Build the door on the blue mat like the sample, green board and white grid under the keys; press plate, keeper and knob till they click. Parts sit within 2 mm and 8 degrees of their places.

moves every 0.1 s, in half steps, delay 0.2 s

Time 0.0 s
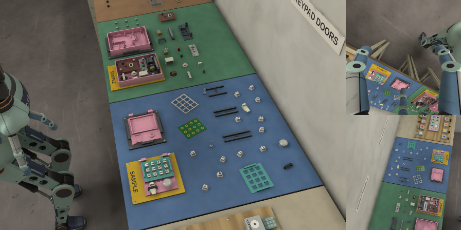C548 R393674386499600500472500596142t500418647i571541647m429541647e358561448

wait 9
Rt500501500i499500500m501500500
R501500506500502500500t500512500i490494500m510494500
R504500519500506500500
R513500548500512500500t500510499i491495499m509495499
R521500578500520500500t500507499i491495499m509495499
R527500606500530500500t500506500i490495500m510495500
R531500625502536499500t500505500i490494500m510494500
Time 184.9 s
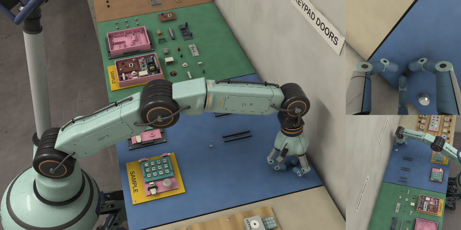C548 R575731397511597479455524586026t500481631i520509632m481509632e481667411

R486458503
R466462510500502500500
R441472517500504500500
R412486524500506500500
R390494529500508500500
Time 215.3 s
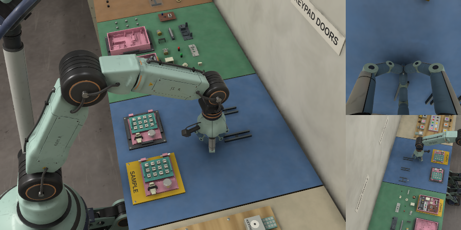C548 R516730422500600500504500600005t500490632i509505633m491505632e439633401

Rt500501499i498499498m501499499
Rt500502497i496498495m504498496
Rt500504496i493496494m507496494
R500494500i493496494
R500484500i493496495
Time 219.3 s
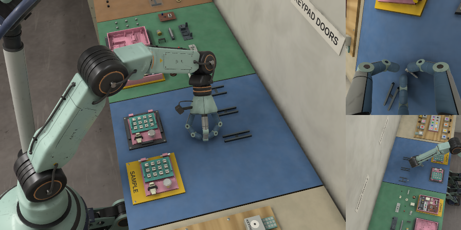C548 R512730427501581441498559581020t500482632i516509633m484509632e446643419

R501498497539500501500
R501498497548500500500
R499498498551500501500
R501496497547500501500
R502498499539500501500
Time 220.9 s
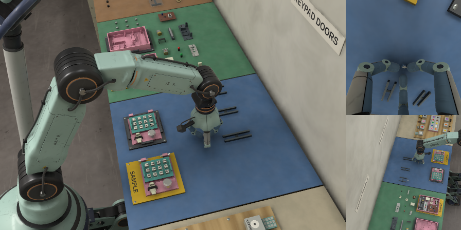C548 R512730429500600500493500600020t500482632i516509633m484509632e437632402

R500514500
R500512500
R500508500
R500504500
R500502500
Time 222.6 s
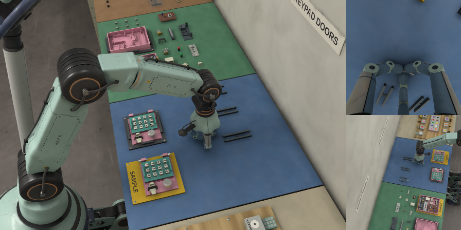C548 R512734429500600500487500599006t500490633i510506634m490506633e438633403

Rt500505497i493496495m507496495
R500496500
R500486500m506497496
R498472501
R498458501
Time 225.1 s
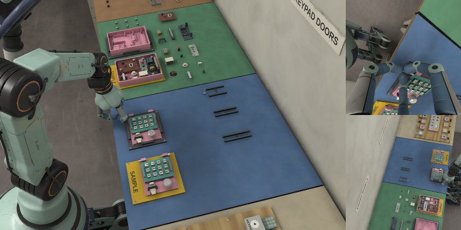C548 R438729455513599503597486522005t500490632i509505632m490505632e407620382

hold
hold
R504500503500496500500
R507498505500494500500
R506498503
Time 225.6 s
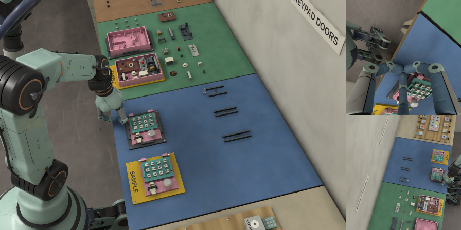C548 R438731455513599503597487522005t500490632i509505632m490505632e408620384

R505500502
R505500502
R505500502
R507500501
R507500501
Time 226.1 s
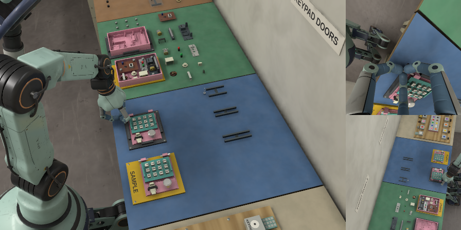C548 R440730456513599503596487525005t500490632i509505632m490505632e408620385

hold
hold
hold
R504500503481498495500
R505500504465498490500
R507502508463500491500
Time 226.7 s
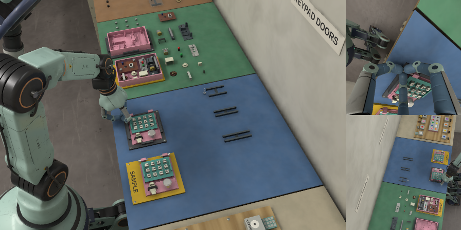C548 R441730456513599503596487524005t500490632i509505632m490505632e408620385

R506502503469502494500t500503498i496498498m505499497
R505500502482500496500
hold
hold
hold
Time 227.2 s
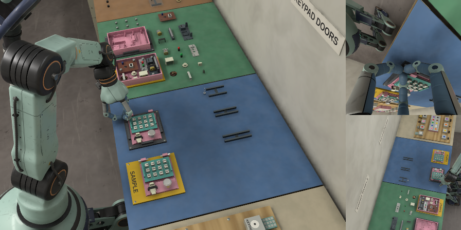C548 R443730456519595477595488529005t500490632i509505633m490506632e414622400

hold
Rt500501499i498499499m502499499
Rt500499500i499500500m501500500
Rt500498500i502501500m498501500
Rt500496500i504502500m496502500
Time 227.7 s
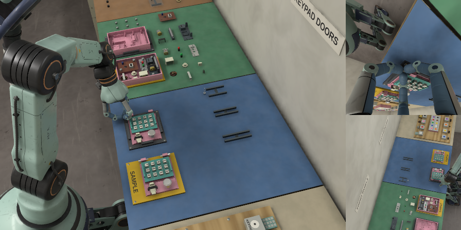C548 R443730456520595476595488529005t500490632i509505633m490506632e414622400

Rt500494500i505503500m495503500
Rm497502500
hold
hold
R503498498521500488500
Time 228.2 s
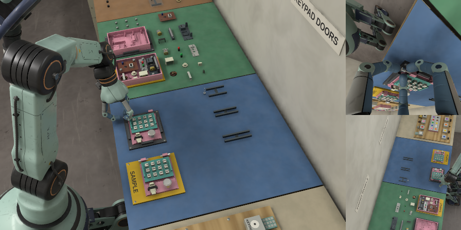C548 R443730456520595476595488529017t500484632i514508633m486508632e414622400

R509494495555500467500
R508490493561498461500
R506494499537498472500
R510498506513498486500
R515500506
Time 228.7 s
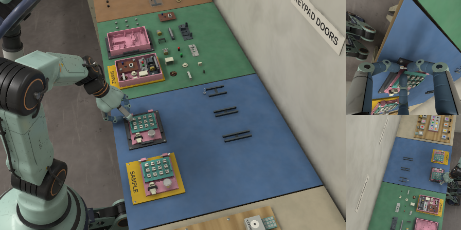C548 R445729456539592508589460521018t500483632i515508633m486508632e409620384

R514500504
R511500503
R508500502
hold
hold
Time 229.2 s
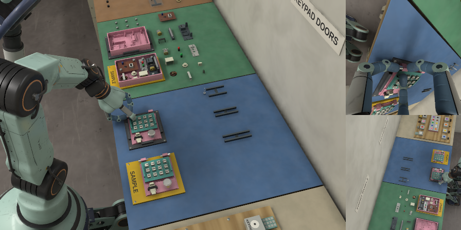C548 R448729457543590510588456521018t500482633i515508633m486508632e408620382

hold
Rt500502500
Rt500503500
R500498500t500501499i502501499m498501500
R495496498
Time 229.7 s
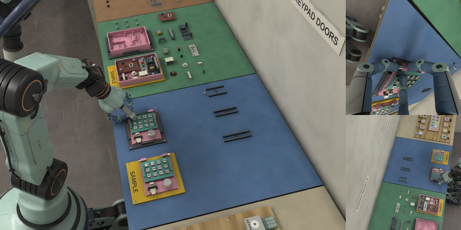C548 R448729457543590510588456521019t500481633i515508633m486508632e408620382

R492490498t500500499i501501500
R495484498t500499500
R500476500
R502470499
R511472503499500503500
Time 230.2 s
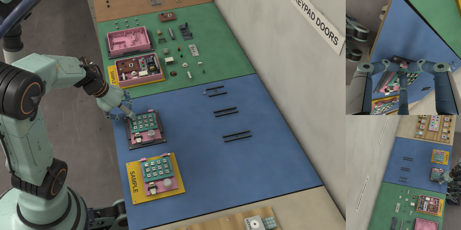C548 R447726457543590510587456521021t500482632i516509633m484509632e408620380

R529480511498500505500
R557490523497500511500
R587496536495500516500
R609498544495500519500
R621498549496500521500
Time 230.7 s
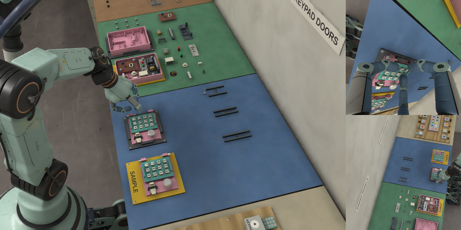C548 R456721460537593508590462521022t500481632i516509633m484509632e407620382

R626498549496500521500
R626500549496500521500
R626500549496500521500
R627500551496500521500
R615500546496500518500
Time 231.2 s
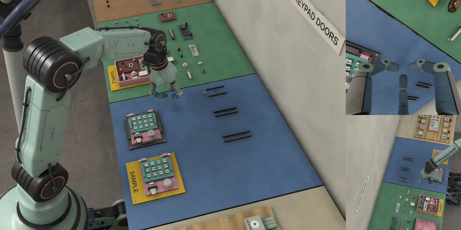C548 R489720473516599503596484522022t500481632i516509633m484509632e423626407

R598500539497500515500
R572498531497498511500
R542500518498500505500
R518504508
R505508502
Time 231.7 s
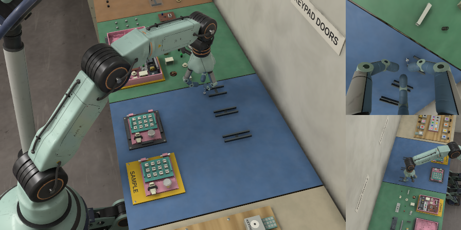C548 R514721483500600500597500523022t500481632i516509633m484509632e447647427

R501516502
R500518500
R500516500
hold
hold
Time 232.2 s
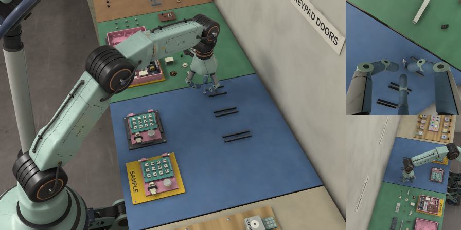C548 R515724483500600500598500522022t500481632i516509633m484509632e449650428

hold
R503502501
R504508503
R504514503
R502518503
R501520502
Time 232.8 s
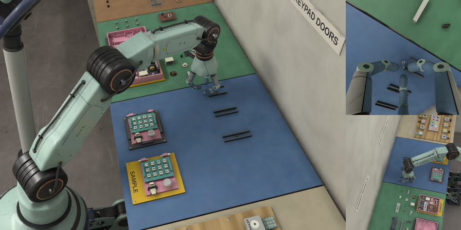C548 R516726484500600500598500522022t500481632i516509633m484509632e449651429

R500518500
R500510500
R500506500
hold
hold
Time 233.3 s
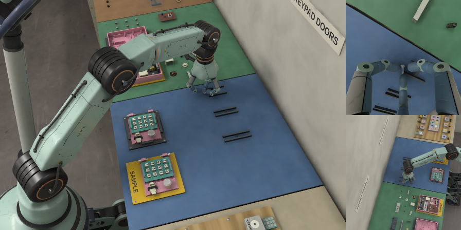C548 R516730484500600500598500522022t500481632i516509633m484509632e450652429

hold
Rt500505500i495497499m504498500
hold
Rt500505500i496497500
Rt500504500i496498500m504498500
Rt500504500i496498500m504498500
Rt500504500i496498500m504498500
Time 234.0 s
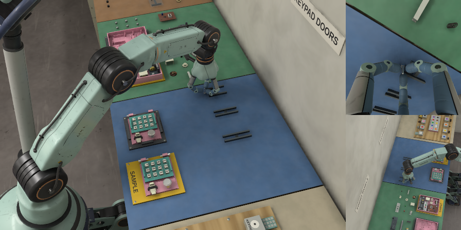C548 R516730484500600500598500522013t500486632i512507632m487508632e450652429

Rt500504500i496498500m504497500
Rt500504500i496498500m504497500
Rt500505500i496497500m502499500
Rt500501499i498499498m502499498
Rt500503497i495497495m505497495
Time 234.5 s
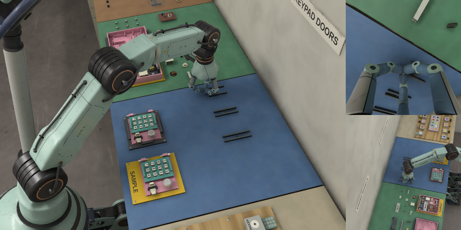C548 R516730484500600500598500522001t500492633i507504633m492505633e450652429

Rt500504495i493496493m507495493
R500496500m506496495
R500486500t500504497
R500474500i494497496
R500464500m506497496
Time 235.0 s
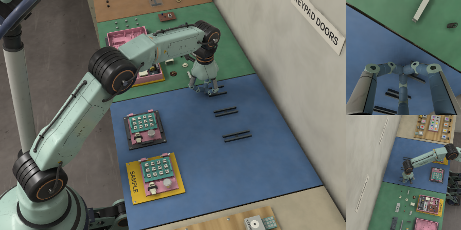C548 R516730484500600500598500522000t500493632i506503632m492504631e450652429

R499464498502500499500
R496470497507502496500
R493482495517506493500
R488492491527510487500
R483498486536512482500
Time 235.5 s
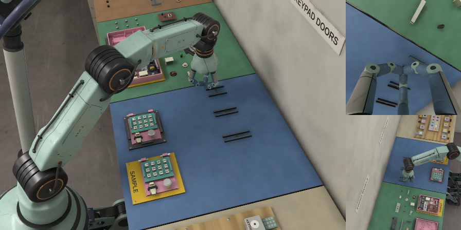C548 R516722484502600502598498521000t500493632i506503631m493504631e448649427

R481498486542514481500
R481500486545514482500
R482502487543512483500
R486506487538512486500
R489514488529508491500
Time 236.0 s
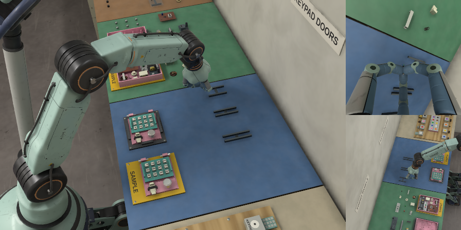C548 R512721482518592534597478507000t500493632i506503631m493504631e435633411

R493526492518506495500
R498536497508504498500
R500536500
R500532500
R500520500
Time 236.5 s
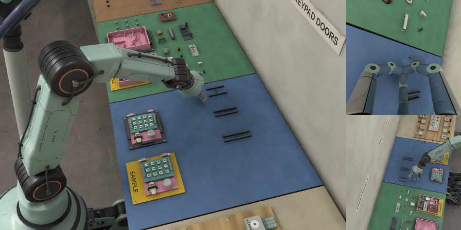C548 R509726480529580552595470493000t500493632i506503631m493504631e430629406

hold
R498502501
hold
hold
hold
Rt500503497i496498497m505498497
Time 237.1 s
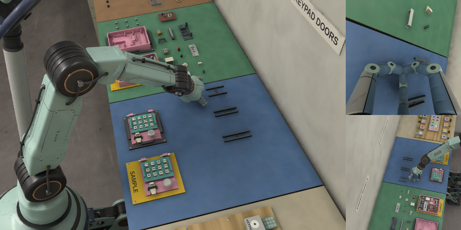C548 R509730480529580552595470493000t500493632i506503631m493504631e432630407

Rt500501499i498499499m502499499
Rt500499500i501501500m499500500
Rt500497500i503502500m497502500
Rt500495500i504503500m496503500
Rt500490500i508505500m492505500
Rt500493501m494503501
hold
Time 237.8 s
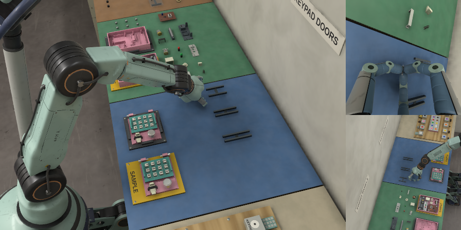C548 R509730480529580552595470493008t500488632i510506632m489506632e432630407

Ri502501501
R500498500
R500496500
R499496503497498502500
R499498503490498506500
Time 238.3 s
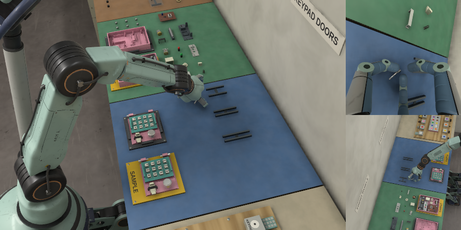C548 R509730480529580552595470494020t500482633i516509633m484509632e432630407

R499500503477500513500
R498500501467500519500
R501498502458500523500
R503498501454500524500
R503500501455500523500
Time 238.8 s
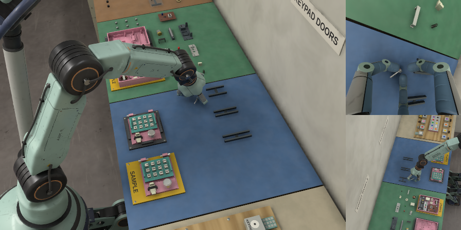C548 R508730480519591536598480499020t500482633i516509633m484509632e434632410

R500500500461500520500
R499500498469500515500
R498500501481500511500
R498502501
R500504500
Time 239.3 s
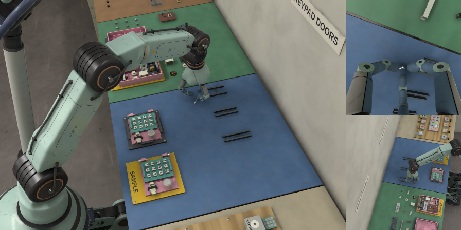C548 R508730479501600502600498503020t500482633i516509633m484509632e443642422

R500504500500500500500
R500502500
hold
hold
R503502496500504500500
R503506494500508500500
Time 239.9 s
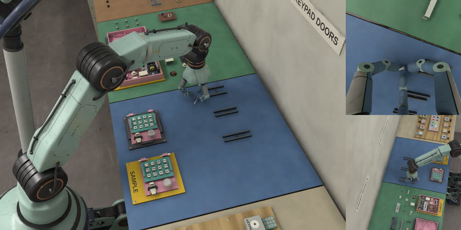C548 R508730479500600500600500503020t500482633i516509633m484509632e445644424

R503510494500508500500
R503512496500506500500
R501514497
R500512500
R500508500
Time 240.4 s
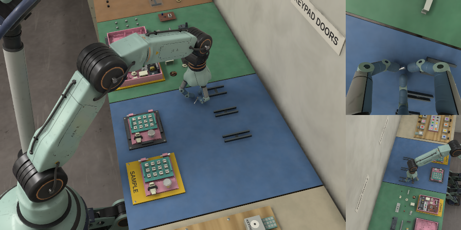C548 R509732478500600500600500497020t500482633i516509633m484509632e445645424

hold
R500502500
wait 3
Rt500506500i496497500m504498500
hold
Rt500505500i496498500m504498500
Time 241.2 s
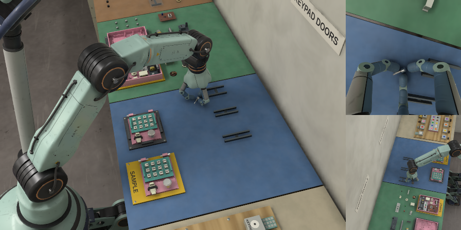C548 R509734478500600500600500497020t500482633i516509633m484509632e445645424

Rt500505500i495498500m504498500
Rt500505500i495498500m504498500
Rt500505500i495497500m504497500
Rt500501499i499499499m501499499
R500502500t500502497i497498496m504497496
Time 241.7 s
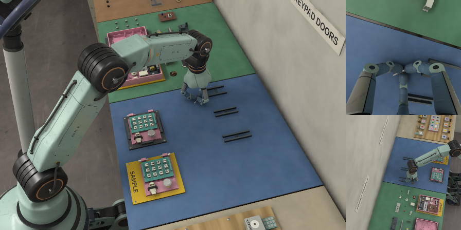C548 R509734478500600500600500497006t500490633i510506633m489506633e445645424

Rt500505495i494496494m507496494
Rt500505496
R500494500t500504498i496498498m505497497
R500486500
R498472501
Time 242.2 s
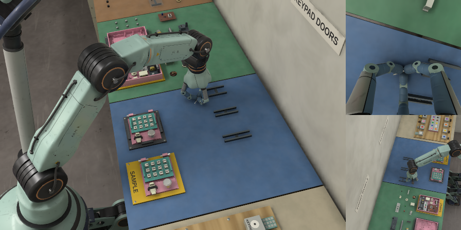C548 R509734478500600500600500497005t500491632i509505632m490506632e445645424

R497458499500502500500i496498497
R487452493499510503500
R472456486498520505500
R449466478497536506500
R424480467496552509500
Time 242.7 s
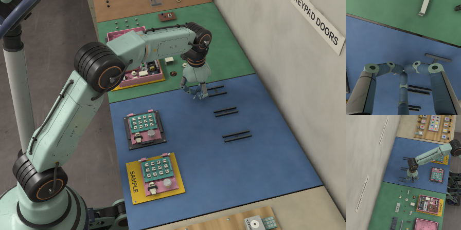C548 R508726477499600500600501494005t500491633i509505632m490506633e443643423

R410492461494562510500
R403498458492568511500t500504496i495497496m506495495
R412504462492562511500t500505496i494496496m507495495
R432514469493548508500m507495494
R454526480494532506500
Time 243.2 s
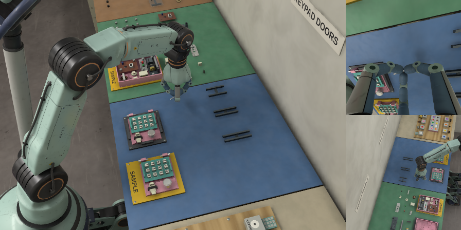C548 R487721469492600498585506447005t500491633i509505632m490506633e432631413

R476536490496516505500
R492538498499506503500
R497532499
R500518500500500500500
hold
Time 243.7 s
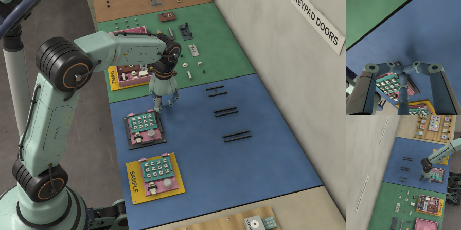C548 R476728464487599497568507427005t500491633i509505632m490506632e428629410

R500502500
hold
R500500500
R502500499499504503500
R501502497497512506500
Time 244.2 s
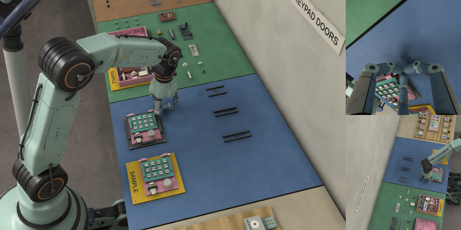C548 R476730464487599497568507427005t500491633i509505632m490506632e429629410

R500502496497514506500
R498500497
R496500497
R495500498
R493500499
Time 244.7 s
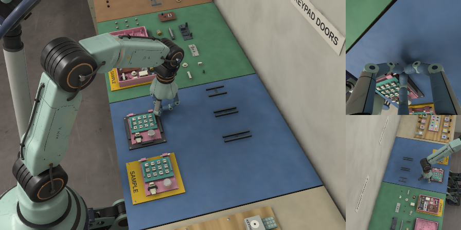C548 R475731463483599496562508422005t500491633i509505632m490506632e430630411

R493500499
R495500498
hold
hold
hold
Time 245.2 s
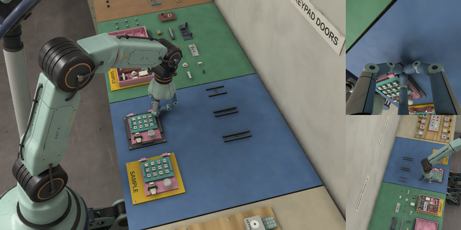C548 R474731463483599496562508422005t500491633i509505632m490506632e429629410

R497500502482500496500
R492500502464502493500
R490502503461502492500
R493502499469500494500
R495500498483500498500
R497500499
